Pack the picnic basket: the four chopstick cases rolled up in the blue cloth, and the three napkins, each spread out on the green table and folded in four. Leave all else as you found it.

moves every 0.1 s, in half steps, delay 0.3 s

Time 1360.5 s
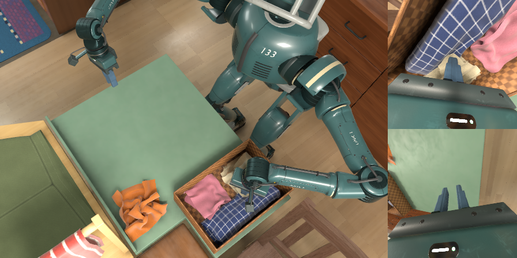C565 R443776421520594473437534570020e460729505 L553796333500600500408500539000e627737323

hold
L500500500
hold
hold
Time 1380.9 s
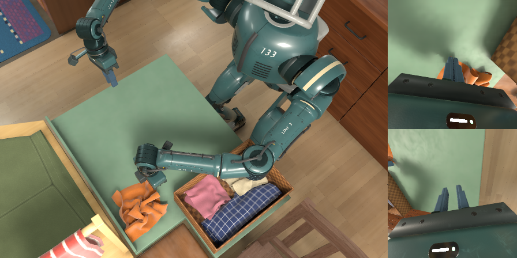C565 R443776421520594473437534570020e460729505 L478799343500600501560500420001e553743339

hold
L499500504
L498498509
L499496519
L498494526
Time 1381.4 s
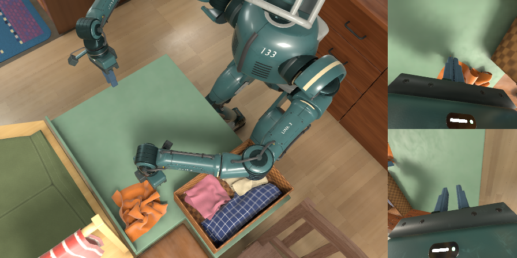C565 R443776421520594473437534570020e460729505 L478799343500600501560501420001e553743339

L498492533
L500490537
L502492538
L500494540
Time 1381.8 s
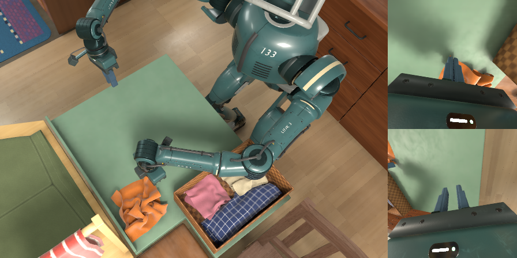C565 R443776421520594473437534570020e460729505 L477798347500600501560500420001e552743340

L502494541
L505494541
L505494541
L505496541
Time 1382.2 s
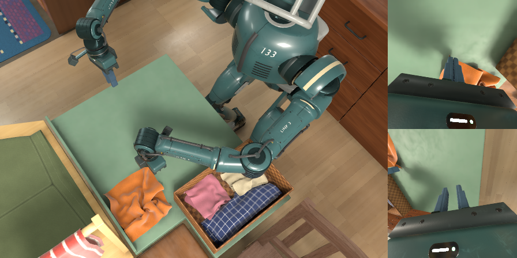C565 R443776421520594473437534570020e460729505 L477796355500600500560500420001e551743341

L506496539e494490505
L510498537e495492504
L513498537
L517500537
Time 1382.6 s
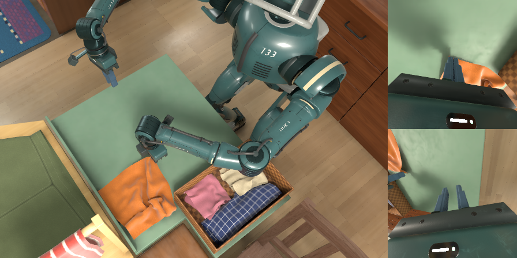C565 R443776421520594473437534570020e460729505 L478795364500600500560500420001e550743342

L520500534
L522500534
L524500532
L524500532
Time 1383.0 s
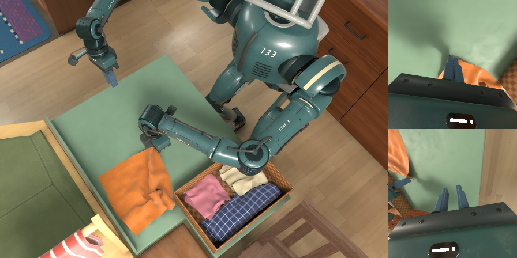C565 R443776421520594473437534570020e460729505 L481795372500600500560500420001e549742342

L526498532
L526498532501500498500
L528500530
L529500528
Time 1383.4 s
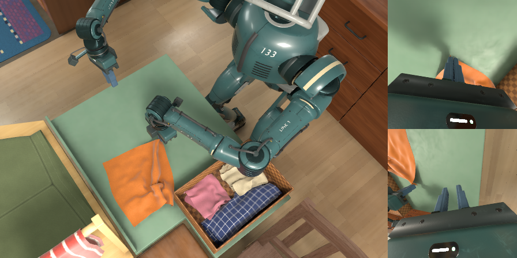C565 R443776421520594473437534570020e460729505 L485795379500600500560500420001e550742341

L527500525
L523500519
L517500515
L511500508e501494498
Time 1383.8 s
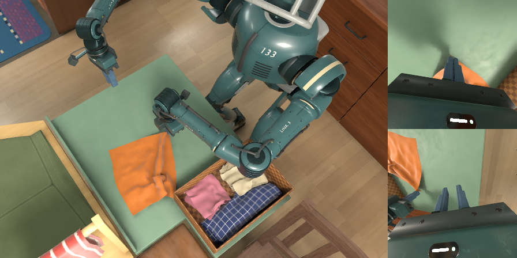C565 R443776421520594473437534570020e460729505 L491795386500600500560500420001e551743341

L505500504
hold
hold
R501502496
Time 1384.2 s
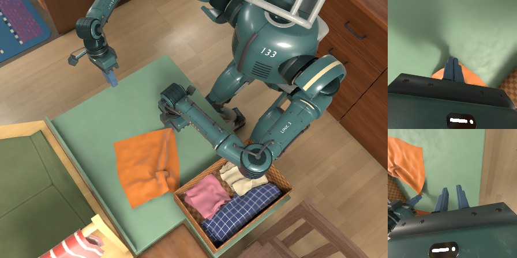C565 R443776421520594473437534570020e460729505 L495795389500600500560500420001e552743340

R502506487502500501496
R502512474 L500502500
R503518462503502502494 L500504500
R504522454506504502500 L502504501
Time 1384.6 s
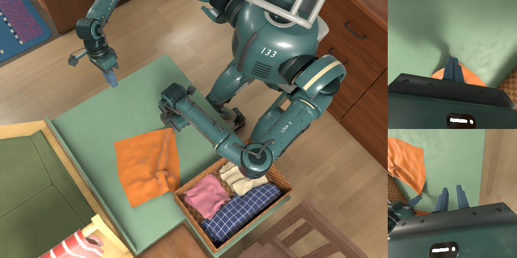C565 R443776420520594473437534570020e460729505 L495795389500600500560500420001e552742340

R506524448508502503497 L502504501
R505526446506502505500 L503506500
R505528446508502506500 L503506500
R505530446508504506500 L502506501
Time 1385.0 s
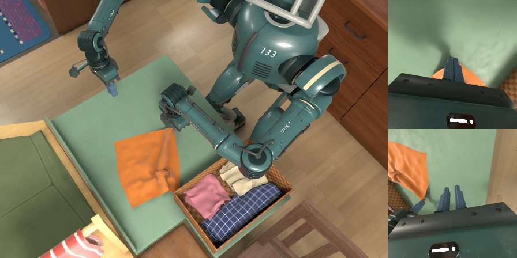C565 R444780412518595476437530572009e459729498 L495795390500600500560500420001e552743340

R503528448508504506500 L502506501
R505528449508502506500 L502506501
R505528449510502507497 L502508501
R505530449510504507500 L502508501
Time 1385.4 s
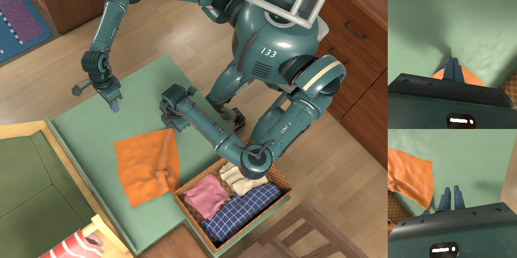C565 R445786400514597481438523575009e458730484 L496797390500600500560500420001e552743340

R506530448511504508491 L502508501
R504532451511502508500 L502508501
R505532452510502510500 L502510501
R505528456510502510500 L502508501
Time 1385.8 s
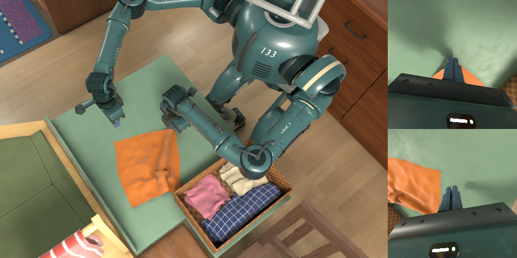C565 R446792389509599488438515577000e460731469 L496798390500600500560500420001e552744340

R503522462511502508500 L502506501
R502516474508502506500 L502506501
R502512484504502505500
hold
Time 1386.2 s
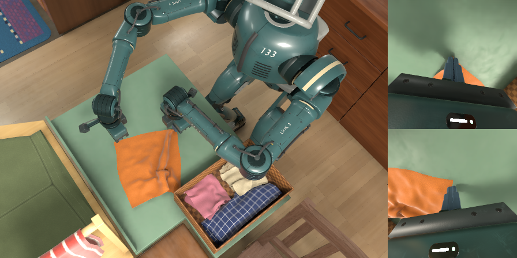C565 R448799379502600497439504579000e466734454 L496800390500600500560500420001e552745340

hold
hold
R500502500 L500502500
R500506500 L500506500
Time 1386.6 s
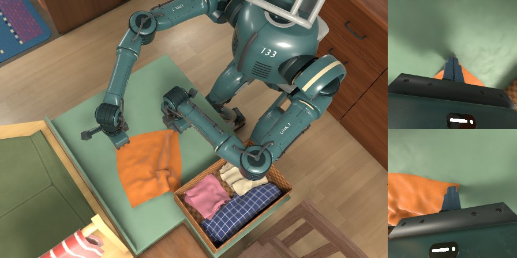C565 R448801376499600500440500580000e469736447 L497801390500600500560500420001e552746340

R500508500 L500508500
R500508500 L502510501
R500510500 L502510501
R500510500 L500510500
R500512500
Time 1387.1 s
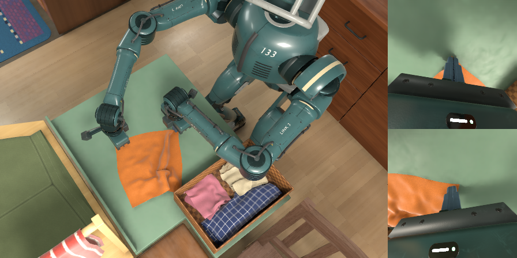C565 R448802376499600500440500580000e469736447 L497802390500600500560500420001e552746340

R500510500
L502508501
R500508500
hold
